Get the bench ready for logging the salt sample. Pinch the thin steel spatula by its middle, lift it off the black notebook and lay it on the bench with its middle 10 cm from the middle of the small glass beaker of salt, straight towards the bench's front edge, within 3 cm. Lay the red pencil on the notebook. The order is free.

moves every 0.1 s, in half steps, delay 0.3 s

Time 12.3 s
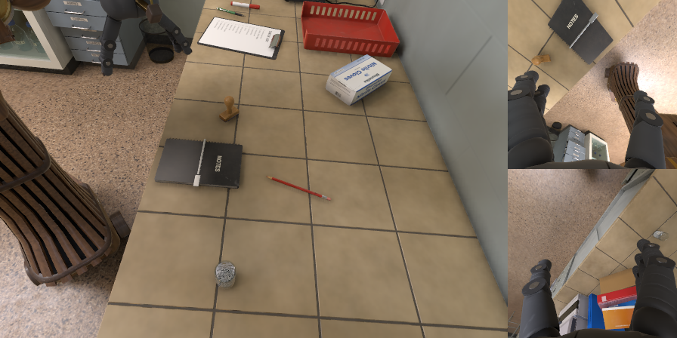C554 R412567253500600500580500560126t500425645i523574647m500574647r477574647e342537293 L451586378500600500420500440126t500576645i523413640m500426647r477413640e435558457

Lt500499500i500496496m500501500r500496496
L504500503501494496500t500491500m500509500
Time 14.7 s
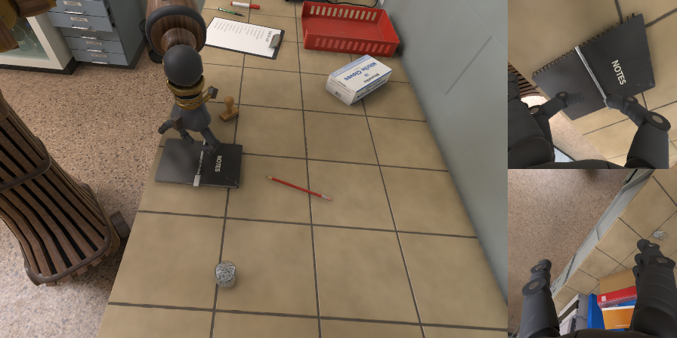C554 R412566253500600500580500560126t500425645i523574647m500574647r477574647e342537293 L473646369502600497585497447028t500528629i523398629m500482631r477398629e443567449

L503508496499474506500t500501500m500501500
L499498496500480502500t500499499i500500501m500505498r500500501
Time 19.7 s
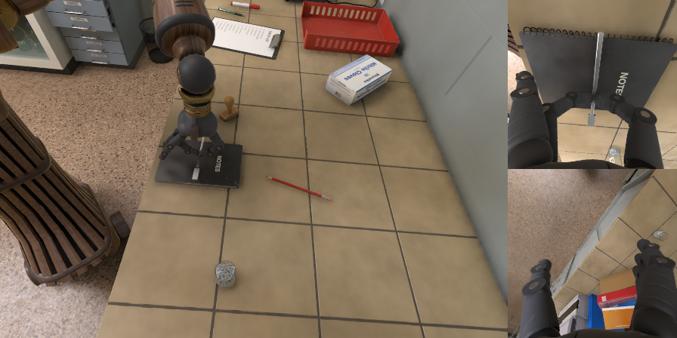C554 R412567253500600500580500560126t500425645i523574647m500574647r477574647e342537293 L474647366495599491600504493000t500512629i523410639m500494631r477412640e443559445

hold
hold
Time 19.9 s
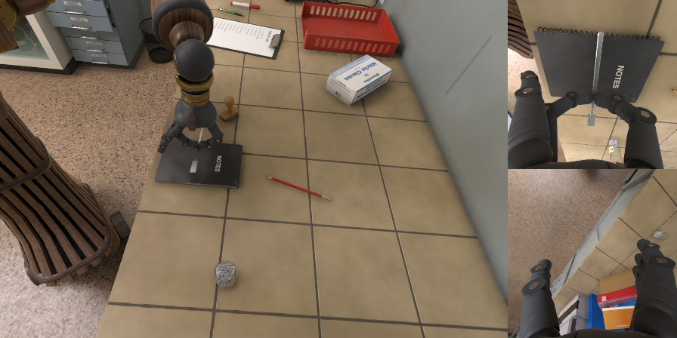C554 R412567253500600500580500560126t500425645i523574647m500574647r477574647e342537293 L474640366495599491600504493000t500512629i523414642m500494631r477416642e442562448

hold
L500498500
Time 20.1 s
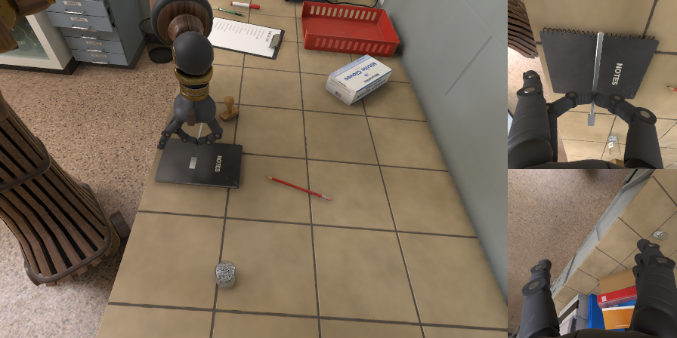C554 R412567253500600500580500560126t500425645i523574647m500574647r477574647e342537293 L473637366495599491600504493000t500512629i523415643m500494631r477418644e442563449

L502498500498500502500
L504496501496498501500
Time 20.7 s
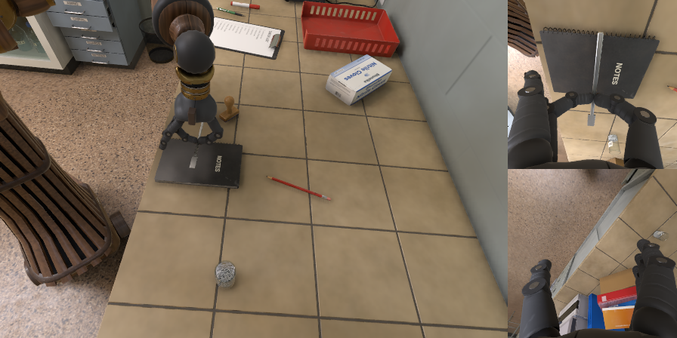C554 R412567253500600500580500560126t500425645i523574647m500574647r477574647e342537293 L474637366494599489600505494000t500512629i523416643m500494631r477421645e442568450

L510498492491498504500e500570500
L509500488491498506500
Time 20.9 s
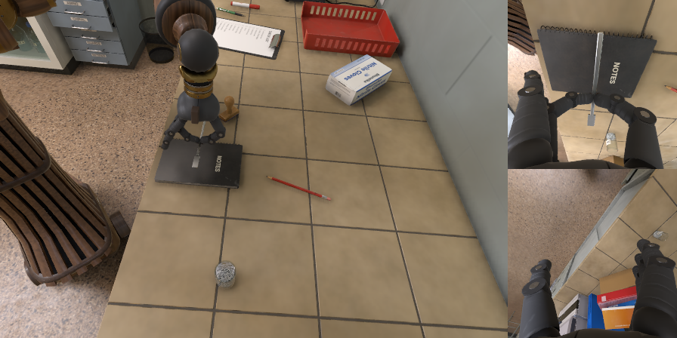C554 R412567253500600500580500560126t500425645i523574647m500574647r477574647e342537293 L475637367494599488600506494000t500512629i523416643m500494631r477421645e442569450

L506502483490498508500
L501502478490498508500
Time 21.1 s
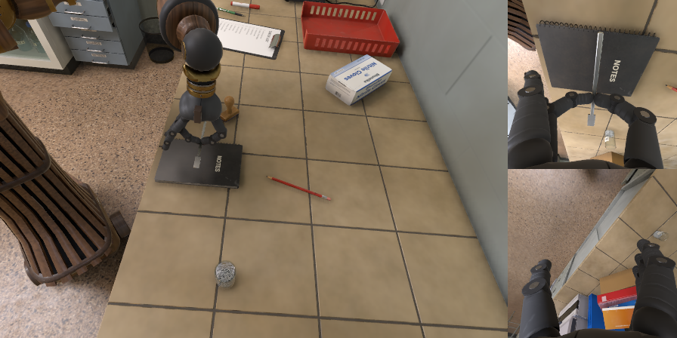C554 R411567253500600500580500560126t500425645i523574647m500574647r477574647e342537293 L476636366492598484600507495000t500512629i523416643m500494631r477421645e442577451

L497502473490500508500
L496502471490502508500
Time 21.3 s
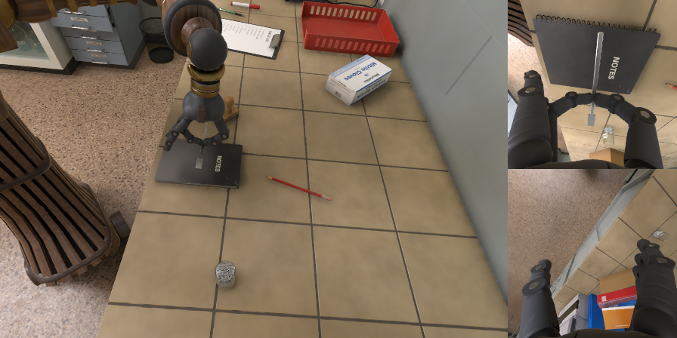C554 R412567253500600500580500560126t500425645i523574647m500574647r477574647e342538293 L477636364490598480599510496000t500512629i523416643m500494631r477421645e442586450

L495500466490502510500
L493500464492504511500
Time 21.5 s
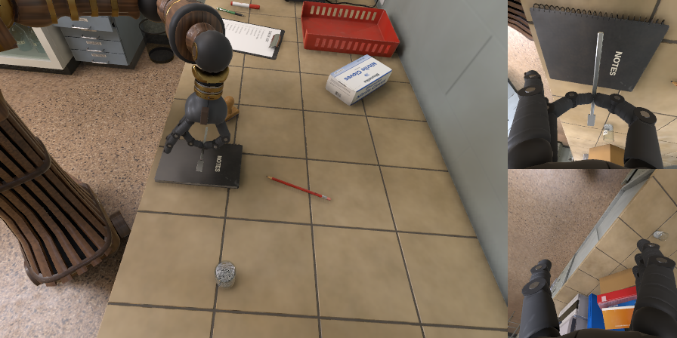C554 R412567253500600500580500560126t500425645i523574647m500574647r477574647e342538293 L477637362487596476599513496000t500512629i523416643m500494631r477421645e442594448

L489498463492506509500
L489496465494504507500
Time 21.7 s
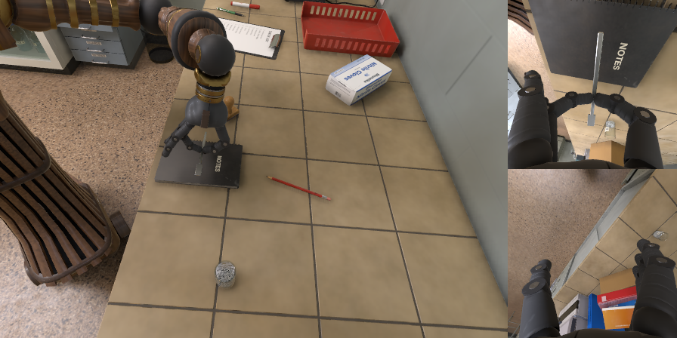C554 R412567253500600500580500560126t500425645i523574647m500574647r477574647e342538293 L477637358483595473599516495000t500512629i523416643m500494631r477421645e442601444

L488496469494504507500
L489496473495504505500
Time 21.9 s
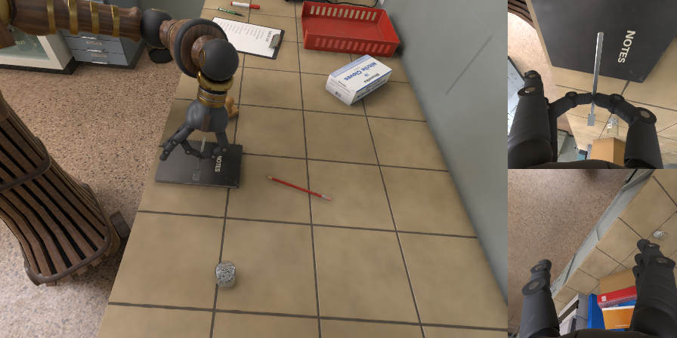C554 R412567253500600500580500560126t500425645i523574647m500574647r477574647e342538293 L476637353478593469597521492000t500512629i523416643m500494631r477421645e442611436

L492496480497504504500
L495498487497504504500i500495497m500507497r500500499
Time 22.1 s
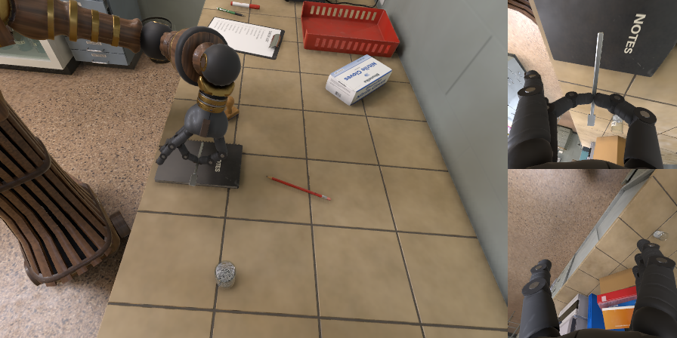C554 R412567253500600500580500560126t500425645i523574647m500574647r477574647e342538293 L475637349475591468597523490000t500512629i523416643m500494631r477421645e442615431

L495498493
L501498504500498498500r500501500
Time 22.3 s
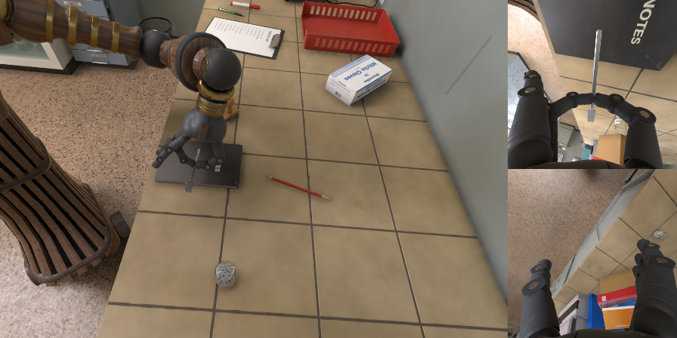C554 R412567253500600500580500560126t500425645i523574647m500574647r477574647e342538293 L474636347473590467596525488000t500510628i523416643m500496629r477421645e442617430

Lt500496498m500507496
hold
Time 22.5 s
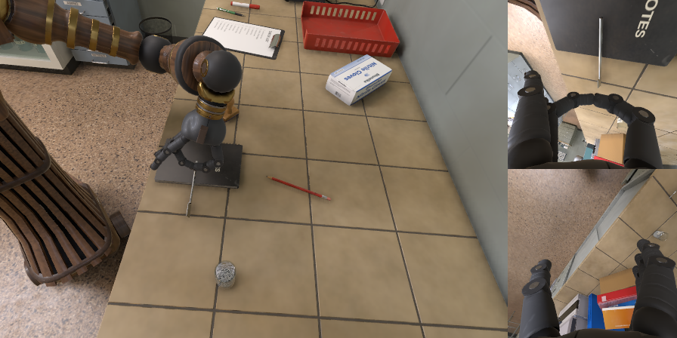C554 R412567253500600500580500560126t500425645i523574647m500574647r477574647e342538293 L473636345471590466596526487000t500510628i523416643m500496629r477421645e442618427

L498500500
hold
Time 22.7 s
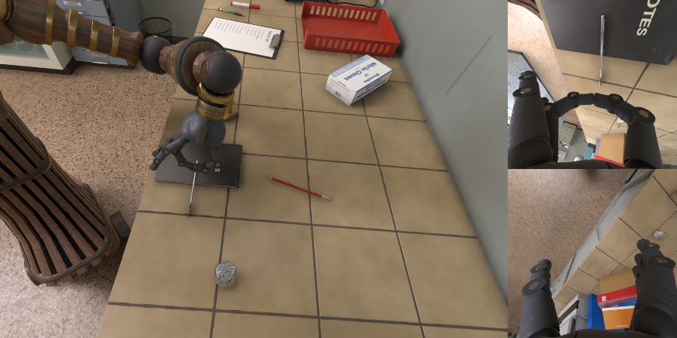C554 R412567253500600500580500560126t500425645i523574647m500574647r477574647e342538293 L474636346472590466596525487000t500510628i523412641m500497630r477421645e442617428

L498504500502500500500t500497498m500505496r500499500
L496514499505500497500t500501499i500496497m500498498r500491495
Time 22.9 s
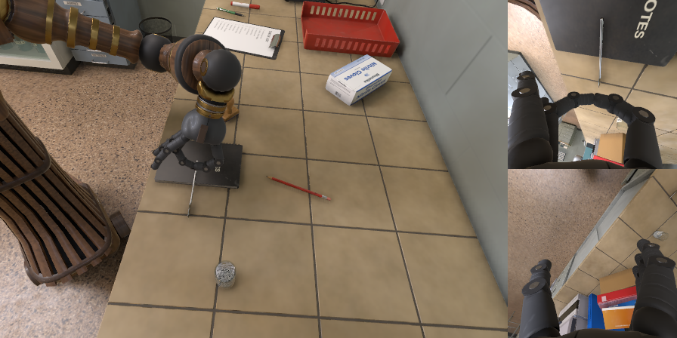C554 R412567253500600500580500560126t500425645i523574647m500574647r477574647e342538293 L473636346472590466596525487000t500510628i523411640m500497630r477422645e442618428

L494526501510500492500t500508500i500489491m500489500r500480488
L492542500515498489500t500511501i500490492m500485501
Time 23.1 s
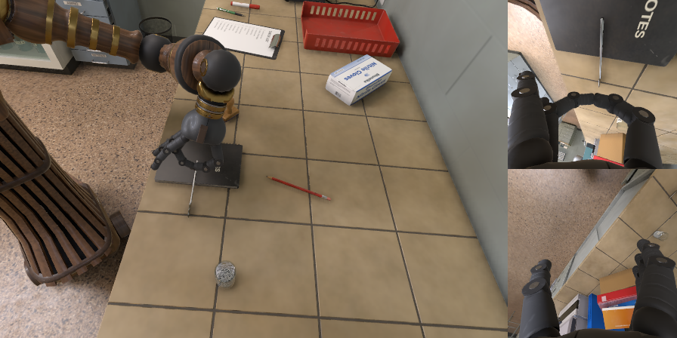C554 R412567253500600500580500560126t500425645i523574647m500574647r477574647e342538293 L473636346472590466596525487000t500510628i523411640m500497630r477422645e442618428

L490550498517498487500t500509501i500490492r500487491
L490550498517498487500m500493501r500491493
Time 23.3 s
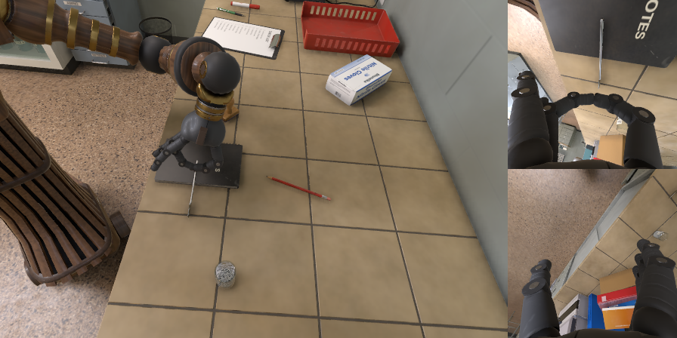C554 R412567253500600500580500560126t500425645i523574647m500574647r477574647e342538293 L473638346474591469596524488000t500510628i523410640m500495629r477418643e441620427

L492542498513498488500i500495496r500494495
L496532501507500493500i500496496
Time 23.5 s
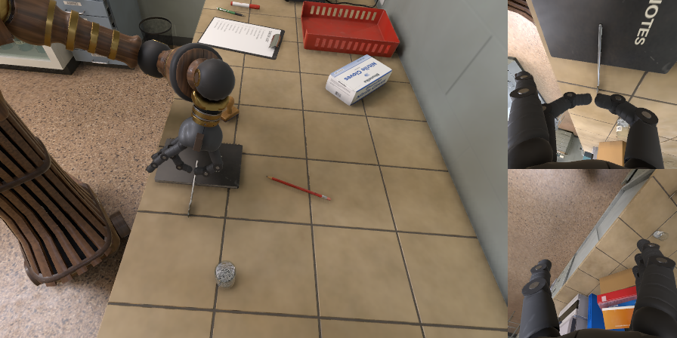C554 R412567253500600500580500560126t500425645i523574647m500574647r477574647e342538293 L472642346477593472597521490008t500514628i523407637m500489629r477406636e440622426

L498520502505500497500t500500501i500496497m500501500
hold
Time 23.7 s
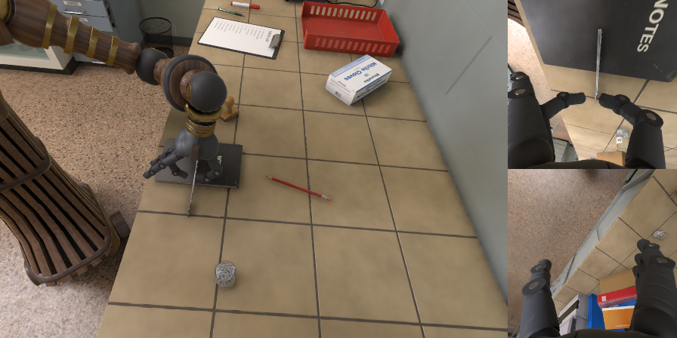C554 R412567253500600500580500560126t500425645i523574647m500574647r477574647e342538293 L471648346482596478598517492019t500519629i523404635m500482630r477402633e438626423

Lt500499500
Li500496496
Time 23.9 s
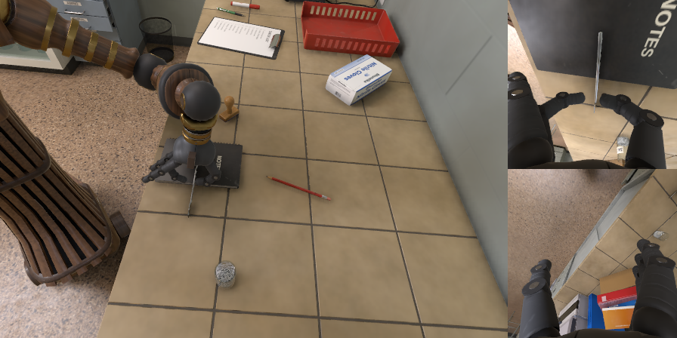C554 R412567253500600500580500560126t500425645i523574647m500574647r477574647e342538293 L471652346484597481599514492020t500520628i523403634m500482630r477398630e436629422

Li500496496
hold
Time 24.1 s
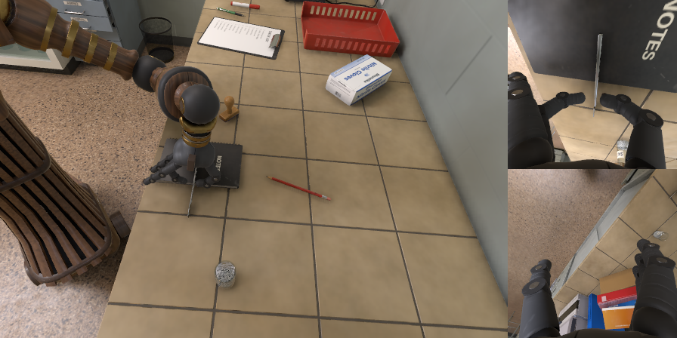C554 R412567253500600500580500560126t500425645i523574647m500574647r477574647e342538293 L471653346485597482599514493019t500520629i523402633m500483630r477399630e436630422

L500500500i500498498
L500504500
L498508500
L498512500
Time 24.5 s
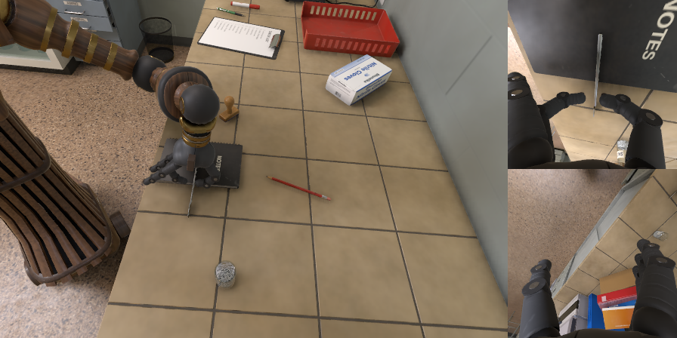C554 R412567253500600500580500560126t500425645i523574647m500574647r477574647e342538293 L471653346485597483599514493018t500519629i523401633m500483630r477399630e436630422

L500516500i500497498
L500514500
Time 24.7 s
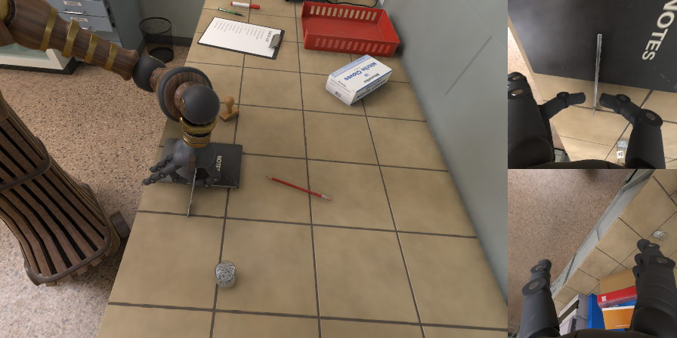C554 R412567253500600500580500560126t500425645i523574647m500574647r477574647e342538293 L471653346485597482599514493018t500519629i523402633m500483630r477399630e436630422

L500510502i500496496
L500508502i500496496
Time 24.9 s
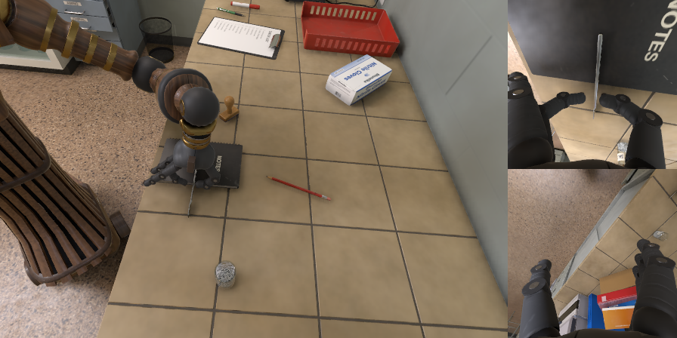C554 R412567253500600500580500560126t500425645i523574647m500574647r477574647e342538293 L471655346485597483599514493018t500519629i523403634m500483630r477399630e435630422

L500506500
hold
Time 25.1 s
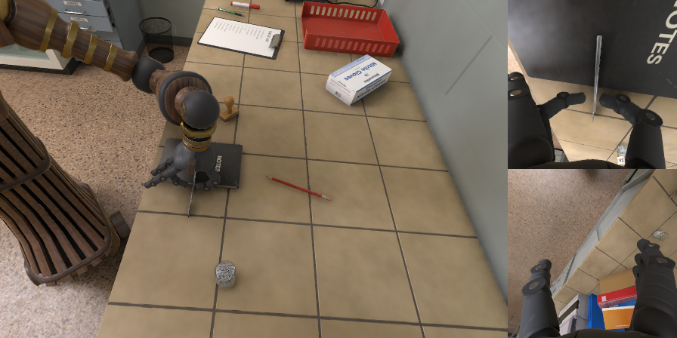C554 R412567253500600500580500560126t500425645i523574647m500574647r477574647e342538293 L471657345485597482599514493018t500519629i523401633m500483630r477399630e435631422

hold
Lt500498500m500502500
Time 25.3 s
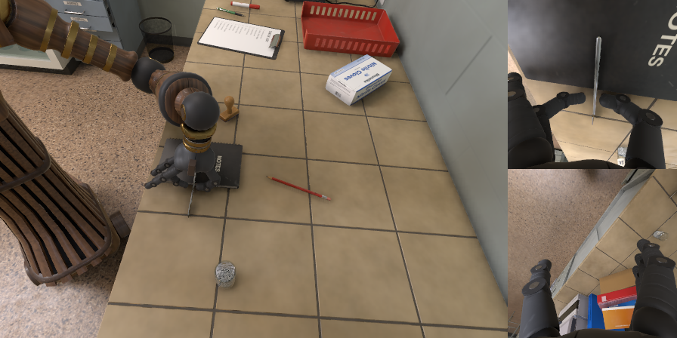C554 R412567253500600500580500560126t500425645i523574647m500574647r477574647e342538293 L471658346485597482599514493018t500519629i523400631m500483630r477399630e435631422

Lt500495500m500505500
hold
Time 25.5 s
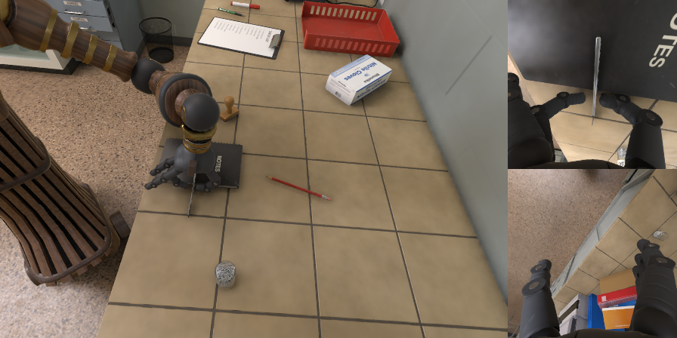C554 R412567253500600500580500560126t500425645i523574647m500574647r477574647e342538293 L471658346485597483599514493018t500519629i523398629m500483630r477399630e434632422

Lt500496500m500505500
Lt500496500m500505500
Lm500505500
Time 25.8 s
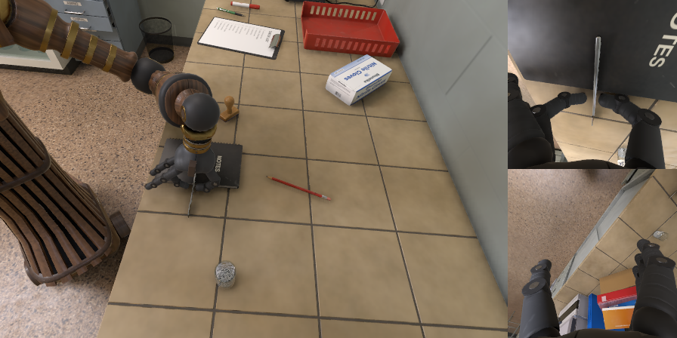C554 R412567253500600500580500560126t500425645i523574647m500574647r477574647e342538293 L471658346485597482599514493012t500516629i523397629m500486630r477399630e434632422

Lt500497500m500505500
Lt500496500m500505500
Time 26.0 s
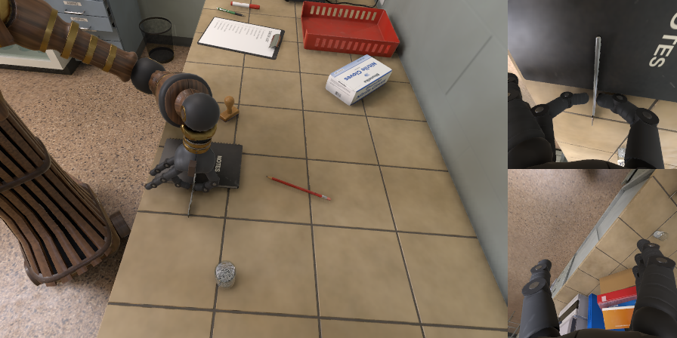C554 R412567253500600500580500560126t500425645i523574647m500574647r477574647e342538293 L471658346485597482599514493009t500515629i523397629m500488630r477399630e434632422

Lt500496500m500504500
Lt500500499i500500501m500501499
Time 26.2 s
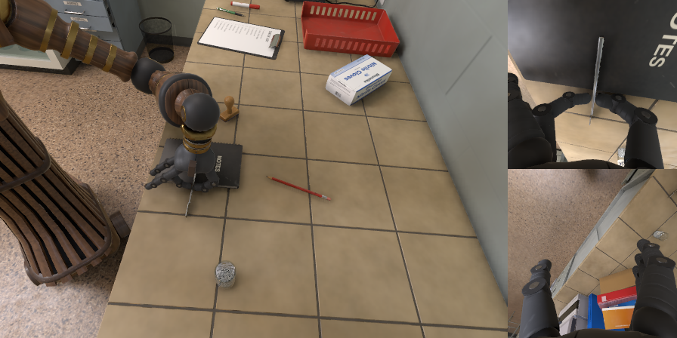C554 R412567253500600500580500560126t500425645i523574647m500574647r477574647e342538293 L471658346485597482599514493004t500513629i523397629m500491630r477399630e434632422

Lt500499498i500503503m500504497r500501500
Lt500497497i500506505m500507495r500504503
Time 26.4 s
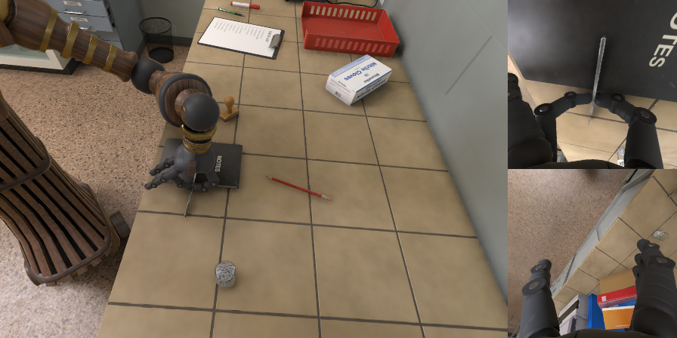C554 R412567253500600500580500560126t500425645i523574647m500574647r477574647e342538293 L471658346485597482599514493001t500512629i523397629m500493631r477399630e434632422

Lt500496497i500508507r500507506
Lt500495497i500508506m500507496r500506505
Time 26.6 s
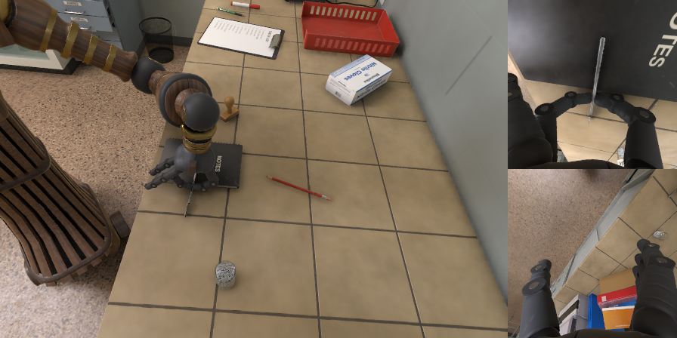C554 R412567253500600500580500560126t500425645i523574647m500574647r477574647e342538293 L471658346485597482599514493001t500512629i523397629m500493631r477399631e434632422

Li500505504r500504503
Li500506504r500504503
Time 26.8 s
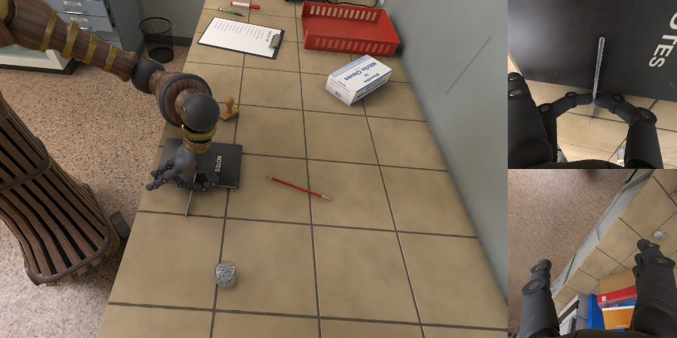C554 R412567253500600500580500560126t500425645i523574647m500574647r477574647e342538293 L471658346485597482599514493000t500512628i523404635m500494630r477405636e434632422

Lt500496498i500506504
Lm500507496
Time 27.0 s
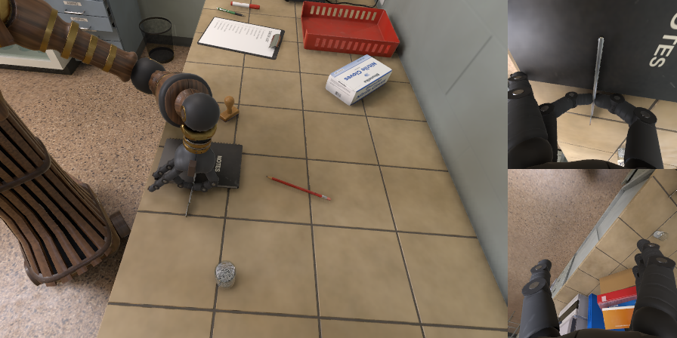C554 R412567253500600500580500560126t500425645i523574647m500574647r477574647e342538293 L471658346485597483599514493000t500511628i523406636m500494630r477407637e434632422

L500496500i500506504
L500490500
L502478500498500500500i500507504r500501500
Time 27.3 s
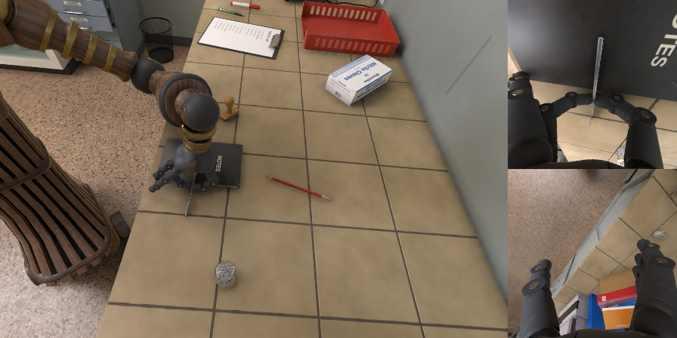C554 R412567253500600500580500560126t500425645i523574647m500574647r477574647e342538293 L471658346485597483599514493000t500511628i523407637m500494630r477410639e434632422

L502468498498500502500
L508460489494498507500i500504502
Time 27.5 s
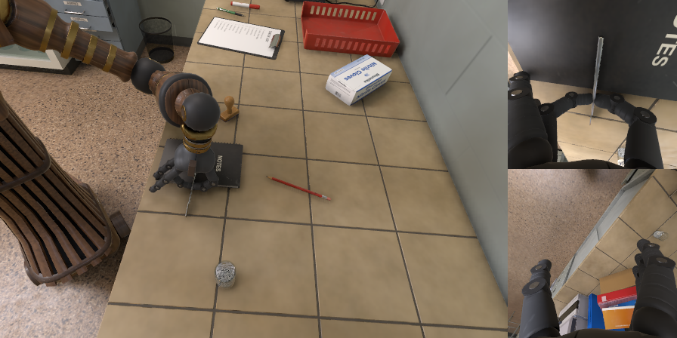C554 R412567253500600500580500560126t500425645i523574647m500574647r477574647e342538293 L471657346484597483599515493000t500511628i523408638m500494630r477410640e435632422

L515458479489496514500i500505502r500504502
L521464466483492521500i500505502r500506503
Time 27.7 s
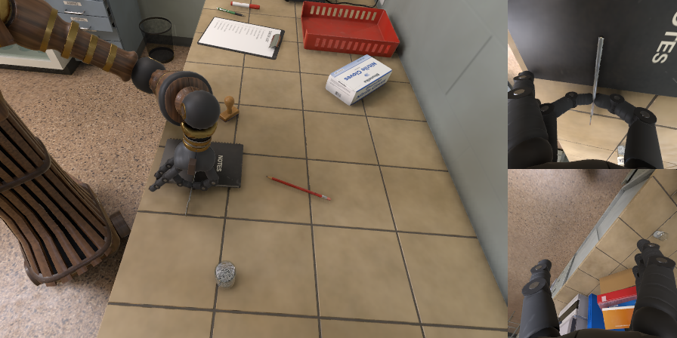C554 R412567253500600500580500560126t500425645i523574647m500574647r477574647e342538293 L471654346484597482599515493000t500511628i523413641m500494630r477412640e436630422

L525474456482490527500
L527484448482490529500i500504502r500506503
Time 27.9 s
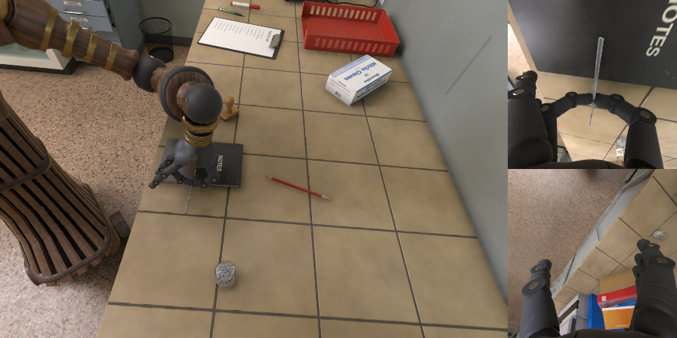C554 R412567253500600500580500560126t500425645i523574647m500574647r477574647e342538293 L472650344481596479598518493000t500511628i523415642m500494630r477412640e438628419

L525490440482488527500r500505502
L519494426485484523500
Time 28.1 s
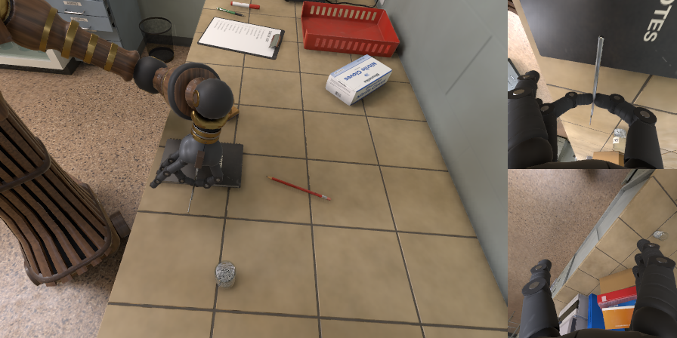C554 R412567253500600500580500560126t500425645i523574647m500574647r477574647e342538293 L474647341475593474597524495000t500511628i523418643m500494630r477414641e439628417

L512496413492482521500
L497498403500480512500
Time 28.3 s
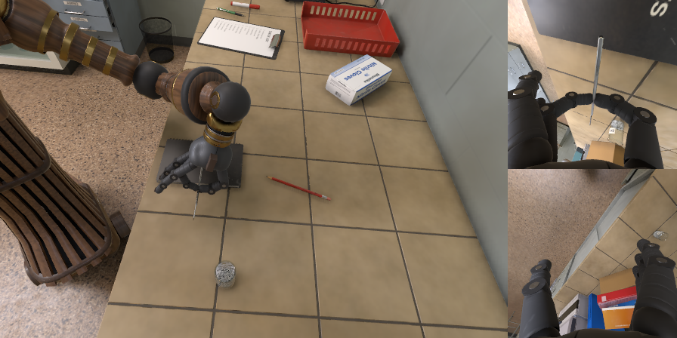C554 R412567253500600500580500560126t500425645i523574647m500574647r477574647e342538293 L477645335466588466594535496000t500511628i523420644m500494630r477418643e440627410

L484502401508478500500
L474506411515480487500
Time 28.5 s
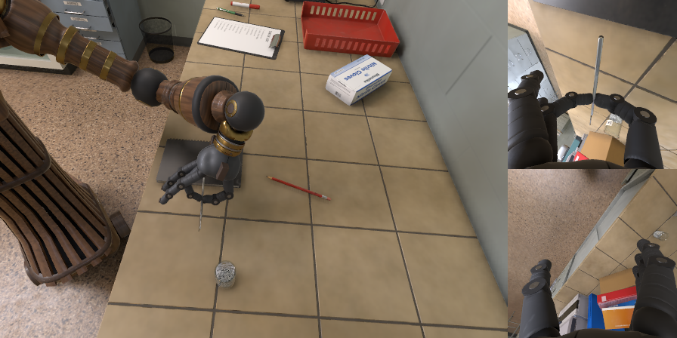C554 R412567253500600500580500560126t500425645i523574647m500574647r477574647e342538293 L479644327460582459590544499000t500511628i523422645m500494630r477421644e440627401

L465508423521484478500
L462516437522486474500
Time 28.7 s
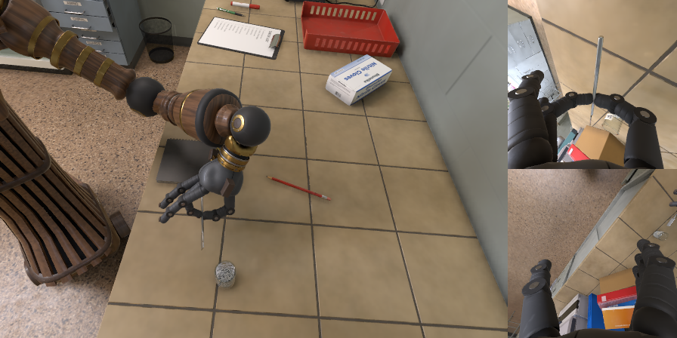C554 R412567253500600500580500560126t500425645i523574647m500574647r477574647e342538293 L479644316458579456587549505000t500511628i523422645m500494630r477422645e440626391

L464524446520488473500
L471536461517490479500
